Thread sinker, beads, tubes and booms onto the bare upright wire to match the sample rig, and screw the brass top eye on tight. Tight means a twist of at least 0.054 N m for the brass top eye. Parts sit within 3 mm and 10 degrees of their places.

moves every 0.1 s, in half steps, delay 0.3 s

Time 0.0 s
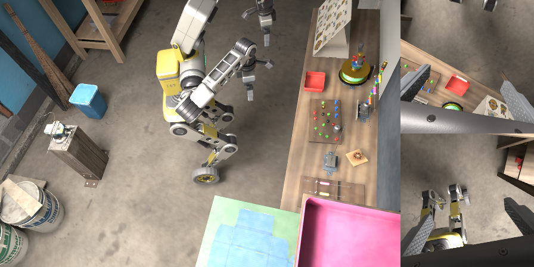C557 R506750451500600500503500400110e452715408 L530749523500600500497500600110e486707578

hold
B500500498
B500500493
B500500486
B500500479
B500500472
B500500466
R499500498 L499500498 B500500459
B500500453
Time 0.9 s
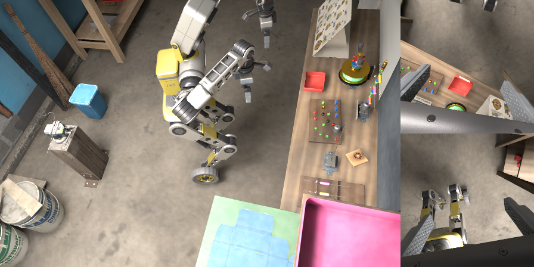C557 R503750447500600500498500400110e445715407 L531749518500600500502500600110e490707575

B500500447
B500500442
R498500501 B500500437
B500500432
L499500498 B500500428
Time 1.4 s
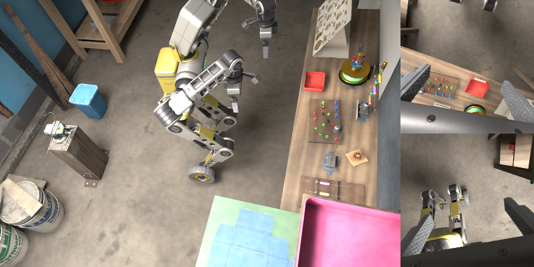C557 R490750436500600500481500402110e425715405 L529749500500600500519500598110e499707563

B500500424
B500500421
B500500419
B500500417
B500500415
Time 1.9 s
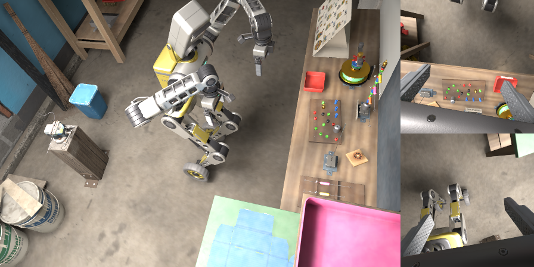C557 R466750423500600500456500410110e395715411 L521749475500600500544500590110e509707542

B500500414
B500500414
B500500415
B500500416
B500500417
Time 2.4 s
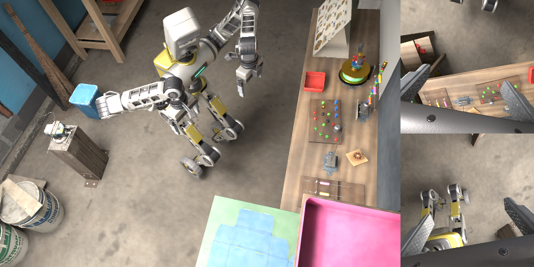C557 R436750416500600500430500428110e364715427 L504749448500600500570500572110e513707516

B500500419
B500500421
B500500425
B500500429
B500500433
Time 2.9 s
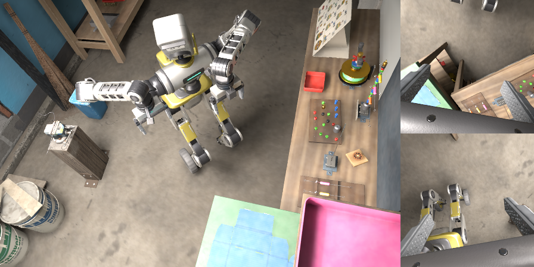C557 R404750419500600500412500453110e340715451 L479749429500600500588500547110e509707491

B500500437
B500500442
B500500448
L502500499 B500500454
B500500460
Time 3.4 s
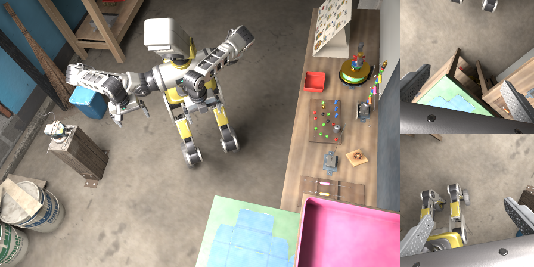C557 R381750428500600500403500477110e326715475 L456749419500600500597500523110e500707472

B500500466
B500500473
R501500497 B500500480
L503500501 B500500487
hold
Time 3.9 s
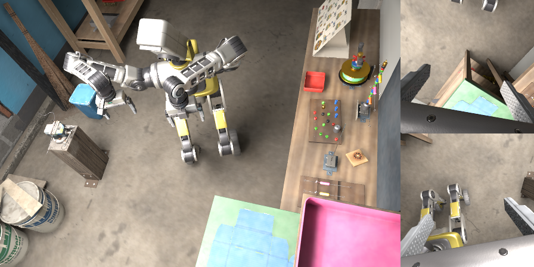C557 R368750437500600500400500492110e322715490 L441749416500600500600500508110e493707463

B505500499
B516500500
B531500500
B544500501
B553500501
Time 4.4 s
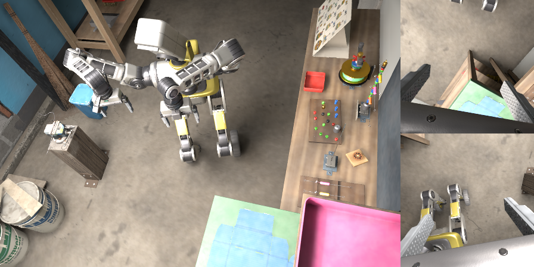C557 R365749438500600500400500495110e321715490 L438749415500600500600500505110e493707459

B559500500
B563500500
B563500500
B559500500
B552500500
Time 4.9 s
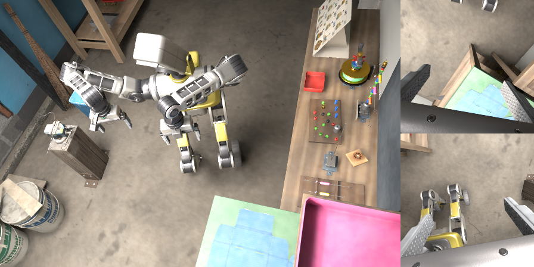C557 R367750411500600500400500495110e323715461 L439749389500600500600500505110e494707430

B542500501
B530500501
B517500500
B505500502
B499500512
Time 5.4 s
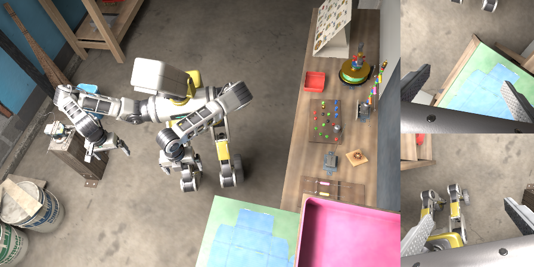C557 R368750383500600501400500495110e324715435 L441749360500600500600500505110e495707405

B499500526
R504500499 B500500541
L503502497 B501500553
B501500563
L503498501 B501500570
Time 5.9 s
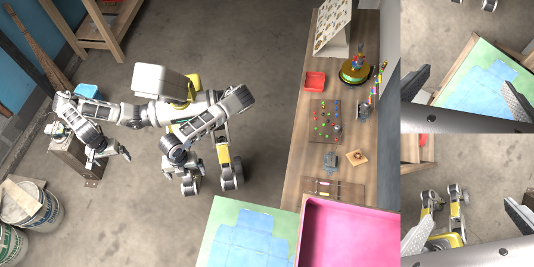C557 R373750378500600500401500490110e326715427 L446749359500600500599500510110e499707408

B500500574
B500500574
R500500500 B500500571
B500500566
B500500558
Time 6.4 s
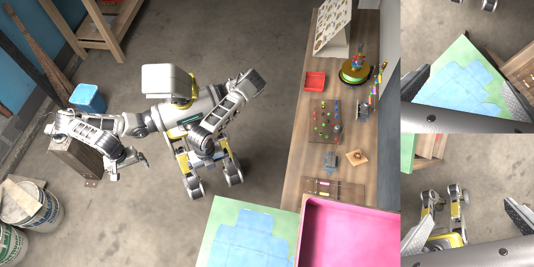C557 R395750365499600500406500466110e338714400 L471749365500600500594500534110e510707427

B500500546
B500500533
R498500501 L497500499 B500500519
hold
hold
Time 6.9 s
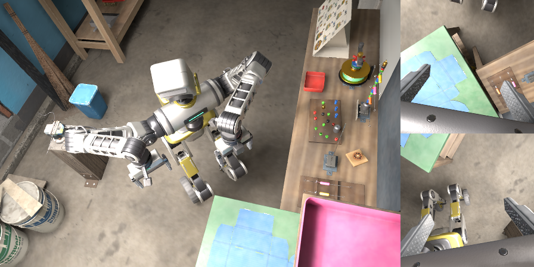C557 R416750359499600500416499446110e351714383 L490749375500600500584500554110e515707443

R497500499
hold
hold
hold
R500510500e500510500 L500510500e500510500
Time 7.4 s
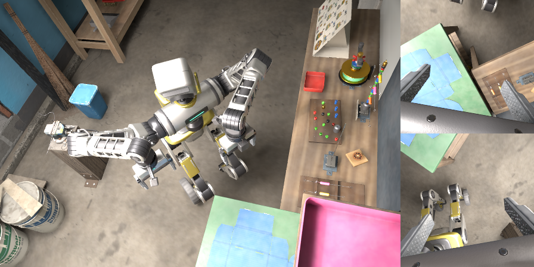C557 R417750359499600500417500445110e352715382 L491749376500600500583500555110e515707443

R500526500e500526500 L500526500e500526500
R500540500e500540500 L500540500e500540500
R500546500e500544500 L500546500e500544500
R500542500e500542500 L500542500e500544500
R500530500e502534499 L500530500e498534501
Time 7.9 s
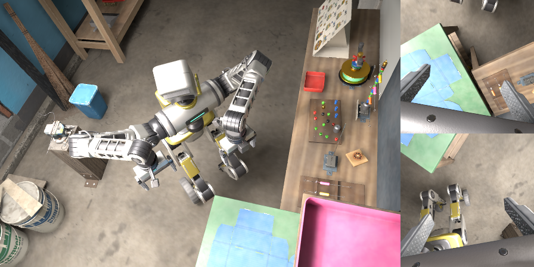C557 R417755359500600500417500445110e352720382 L491754376500600500583500555110e515712443

R500514500e502516499 L500514500e498518501
hold
hold
hold
hold
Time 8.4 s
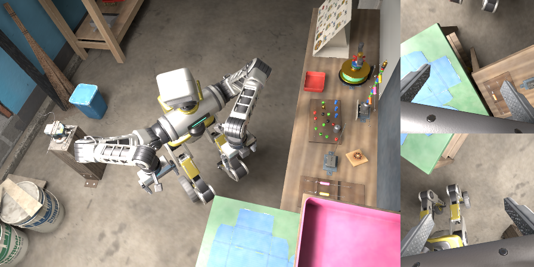C557 R417761359500600500417500445110e352726382 L491760377500600500583500555110e515719443

L501498504508492506500
L504498505514486510496
L508502510520480515500
L512506517521476518496
L516508522521474520500
L519512525521474520497
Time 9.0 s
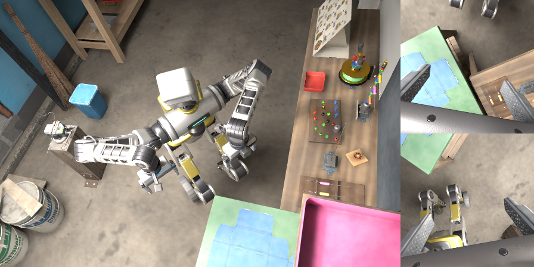C557 R417761359500600500417500445110e352726382 L492760377495600506579500561106e515721441

L522516528520474521500
L527520529518474522496
L530522532516474522500e545516527
L530524532516474522497e545516534
L530524532514472523500
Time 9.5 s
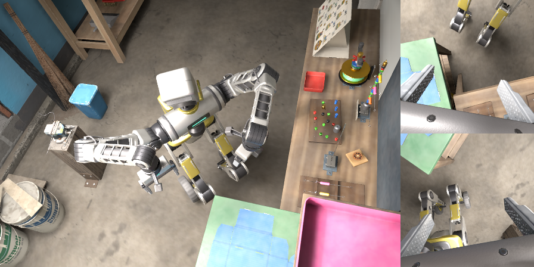C557 R417761359500600500417500445110e352726382 L497763384473594521562500578095e525726442

L532526532513472525497
L536526532510472524500
L537526534509472522496
L537528534508470523500
L538530532506470523497
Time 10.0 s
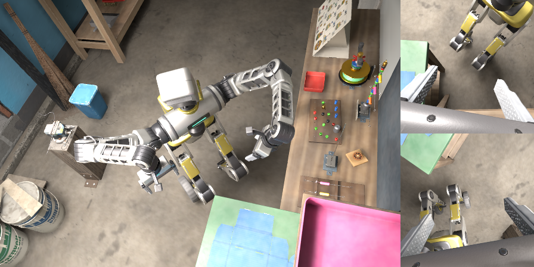C557 R417761359500600500417500445110e352726382 L505770392448582523540500591089e539732453

L540528533506470523500
L542528532504470524497e541550566
L542530532503468522500e541564573
L544528532501468521500e533564575
L544528532500468519500
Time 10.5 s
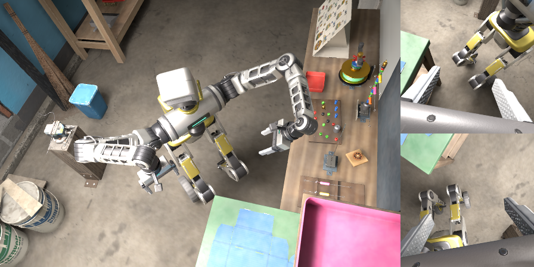C557 R417761359500600500417500445110e352726382 L515777401427567510514500599079e551743470

L544528532499466517495
L546528531497466518500
L548528530495466516500
L548530530495466516500e495560575
L548528530494464515496e490562573
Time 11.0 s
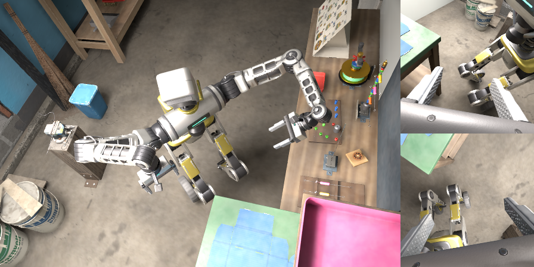C557 R417761359500600500417500445110e352726382 L527785410416552485483500598074e557758490

L548526530496464512500
L547524529495464510500
L549526526495464510500
L549524526494464508496
L549522526494462506500
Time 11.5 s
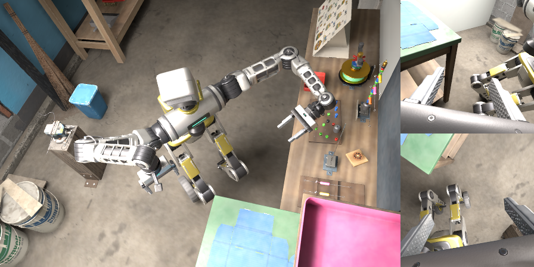C557 R417761359500600500417500445110e352726382 L540792418420540455452500587070e554773510

L549522526494462506500
L549522526495462504500
L548520524497462503500
L547518522497462503500e461536540
L547518522498462501497e461532536
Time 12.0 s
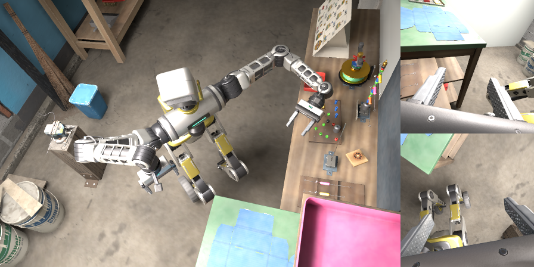C557 R417761359500600500417500445110e352726382 L553799425437531428425500566066e545783524

L547516522500462500500e461526534
L546516523502462499500e463522529
L545514521502462499500
L542512520502462499500
L542512518504460499500
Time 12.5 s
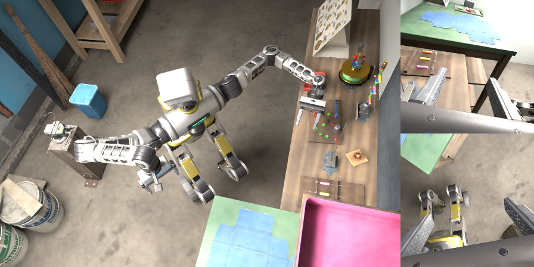C557 R417761359500600500417500445110e352726382 L566803431466529411406500535063e535791534

L542510518506460498500
L542508518508462499500
L539508517509464501497
L539508517511462501500
L537508515511462503500e489468512
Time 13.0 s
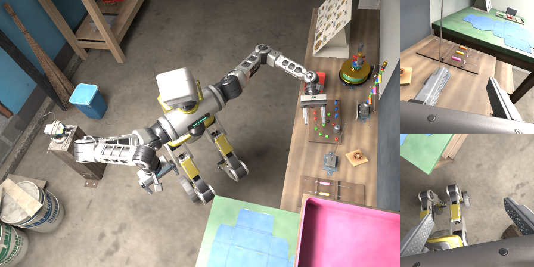C557 R417761359500600500417500445110e352726382 L577806436500533405400500500063e527791540

L536506513512464504500e498456507
L536504513512464504500e505440503
L532506515515464506500e509430495
L530504513513464506500e511430490
L529504511513464508500e513450489
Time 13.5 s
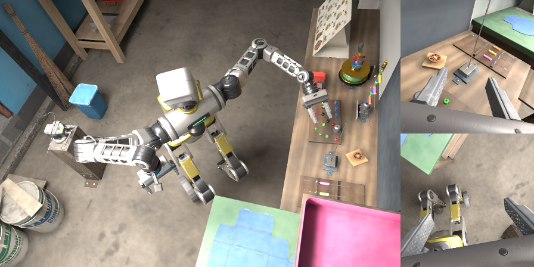C557 R417761359499600500417500445110e352726382 L588808440530543415406500466060e525780542

L527506510514466510500
L527504510515464512500
L525506513515464512500
L523506511513464513500
L520508510513466515500
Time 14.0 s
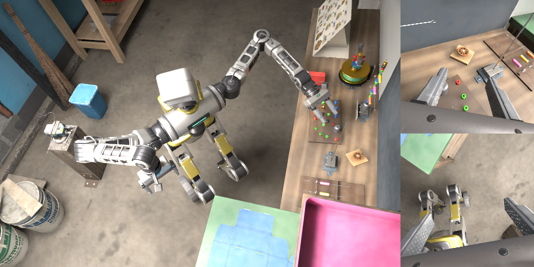C557 R417761359500600500417500445110e352726382 L595810443551555434421500439060e529770539

L515512506511472515500
L508516504508478512500
L503510503504486507500
hold
hold
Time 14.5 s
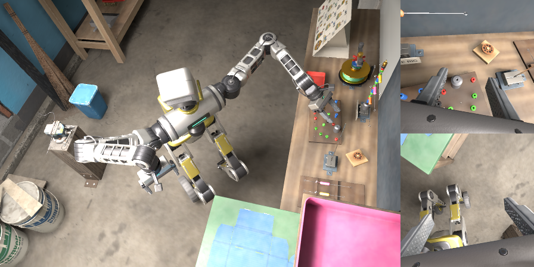C557 R417761359500600500417500445110e352726382 L600812445559569458442500418060e537772533

hold
L513526496502500499491
L529550492500500500483
L535560491
L532552494500500500500
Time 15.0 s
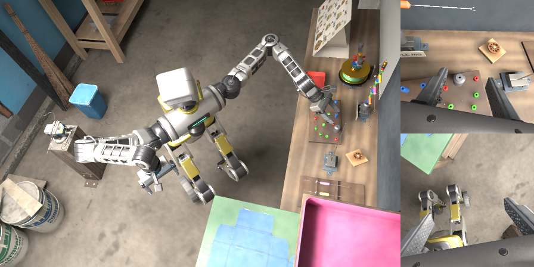C557 R417761359500600500417500445110e352726382 L601815445560570462446500416060e538772532

L518532496
L506512498
hold
hold
L500522500500500500497
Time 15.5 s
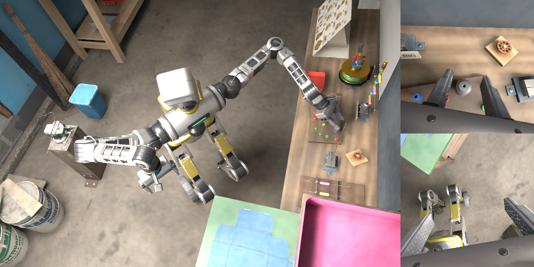C557 R417761359500600500417500445110e352726382 L608825443559571461446500416043e542773528

L500546500
L500556500
L500548500
L500530500
L500512500
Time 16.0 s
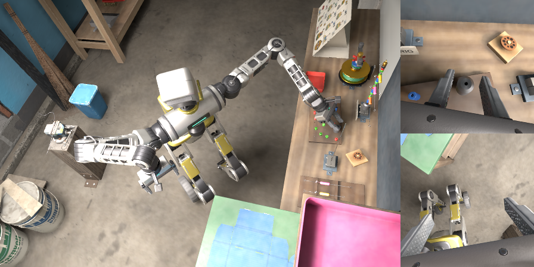C557 R417761359500600500417500445110e352726382 L608833443559571461446500416040e543774526

hold
hold
L500500500501500502492
hold
L500500500500500500500
L500500500499500498492
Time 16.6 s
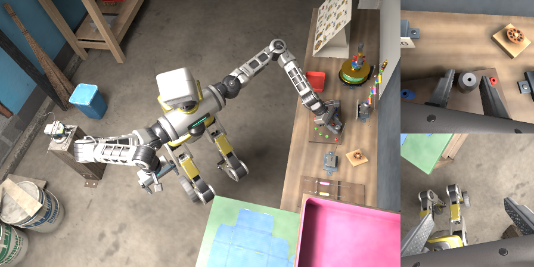C557 R417761359500600500417500445110e352726382 L608837443559571461446500416040e544775525

hold
L500500500500500500492
hold
hold
hold
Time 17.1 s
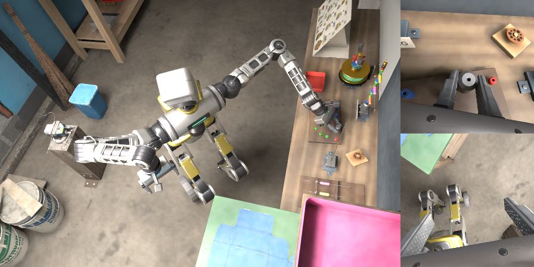C557 R417761359500600500417500445110e352726382 L608837443559570461446500416027e544775525

hold
L500486500
L499468498
L497444492499496496500
L491428486496490495500
L482416472495488491500
L476408459494488489500
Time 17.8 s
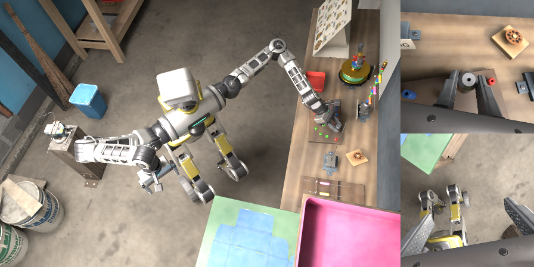C557 R417761359499600500417500445110e352726382 L608833443559571462446500416027e543774526

L471408451494492489500
L466410448494496489500
L463412447494502489500
L461412446495506491500
L458410451496510493500
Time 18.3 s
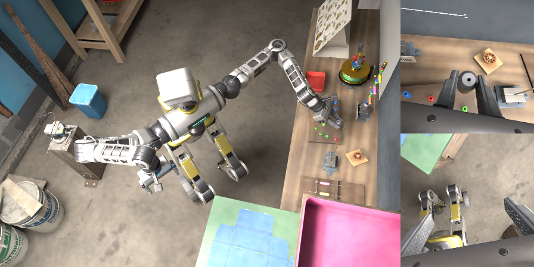C557 R417761359499600500417500445110e352726382 L602810434568564465454500411027e546775522

L458408455496514495500
L458406463499516496500
L460406469500516500500
L464402474503514503500e522484446
L469400477504510507500e524470431
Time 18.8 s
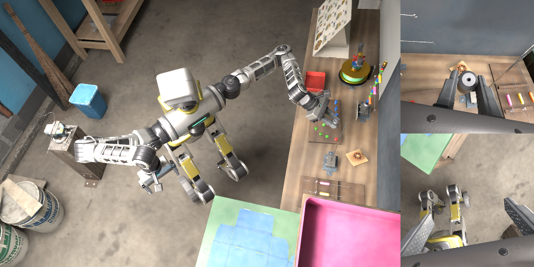C557 R417761359499600500417500445110e352726382 L591787421569558457447500415027e552776513

L475400477508504510500
L484406476509500514500
L499430473508498512500
L513460475508494510500
L515482482
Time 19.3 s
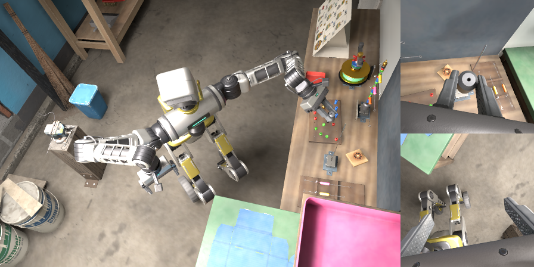C557 R417761359499600500417500445110e352726382 L582761414561565454439500420027e558769493

L510492491503498501500
L503496497500498500500
hold
L500498500
hold
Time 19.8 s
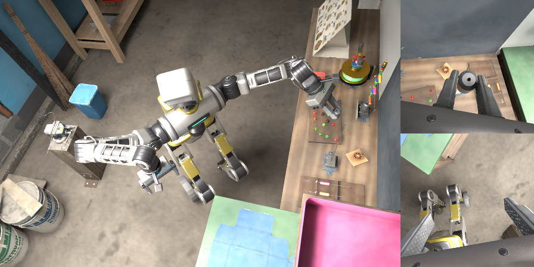C557 R417761359499600500417500445110e352726382 L584753410558571459442500419027e559764483

hold
L515500487
L531500473
L536502469
L532500475
L520498483
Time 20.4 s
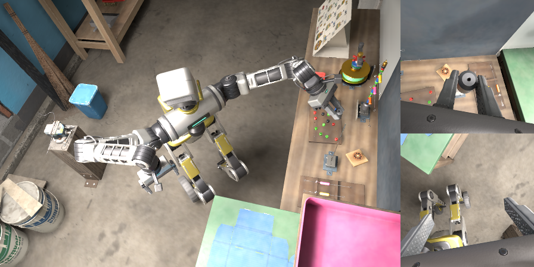C557 R417761359500600500417500445110e352726382 L588753407557571459442500418027e559764481

L510498491
L503498497
hold
hold
L498502501
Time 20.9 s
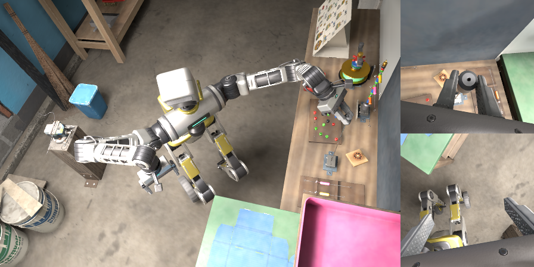C557 R417761359500600500417500445110e352726382 L593753403558571459442500418027e559763478

L498504501
L498508501
L498512501
hold
L500502500
hold
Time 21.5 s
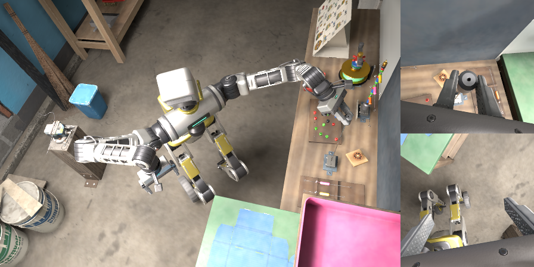C557 R417761359500600500417500445110e352726382 L593755403558571459442500418027e559765479

hold
L500516500
L500536500
L501560502
L498574501
L500584500
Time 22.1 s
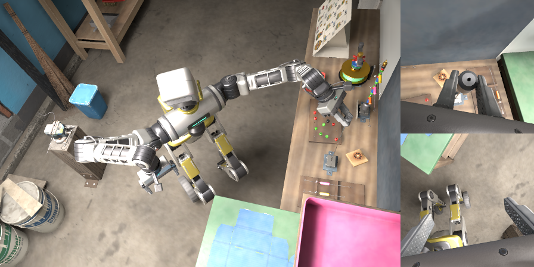C557 R417761359500600500417500445110e352726382 L593758403558571459442500418027e560767480

L500588500
L500590500
L500590500
L500588500
L500590500e495516529
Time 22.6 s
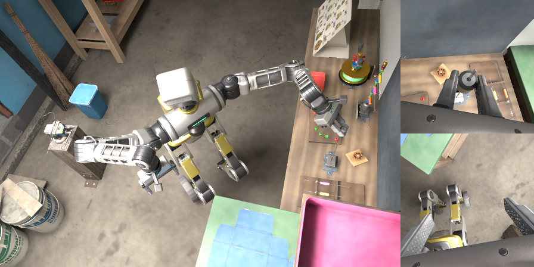C557 R417761359500600500417500445110e352726382 L593779403558571459442500418027e560776489

L500590500
L500590500
L500590500
L500590500
L498586501
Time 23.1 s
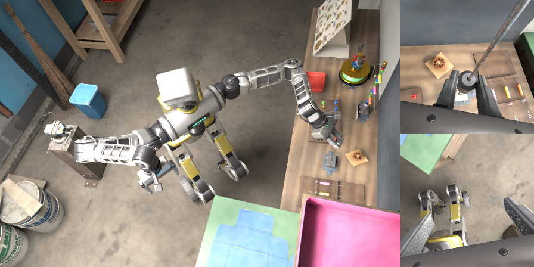C557 R417761359500600500417500445110e352726382 L593804403558571459442500418027e558781496

L499584503
L498570501
L500552500
L500528500
L500512500
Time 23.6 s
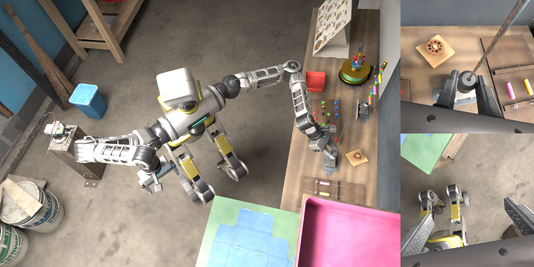C557 R417761359500600500417500445110e352726382 L593827403558571459442500418027e558786497

L498502501
hold
hold
L501502502500500500513
hold
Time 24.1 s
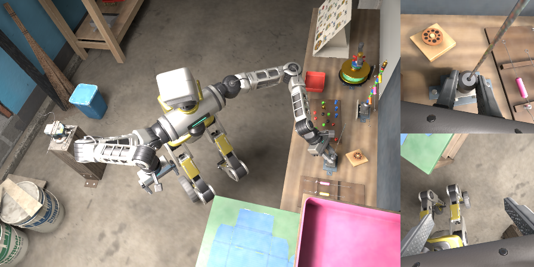C557 R417761359500600500417500445110e352726382 L593833403558571459442500418027e557787497

hold
L500500500
L496498501
L481492513
L465484527
L454478539
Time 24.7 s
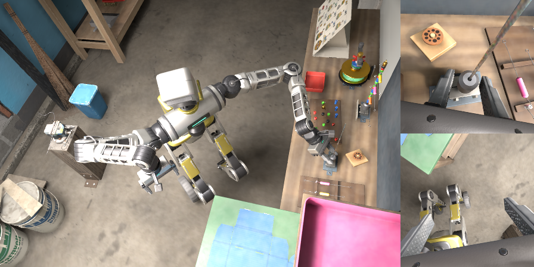C557 R417761359500600500417500445110e352726382 L592833403558571459442500418040e557787497

L452478547500496500495
L474480568500488500500
L500484590500482500496
L523492602500478500500
L536498602501476502500
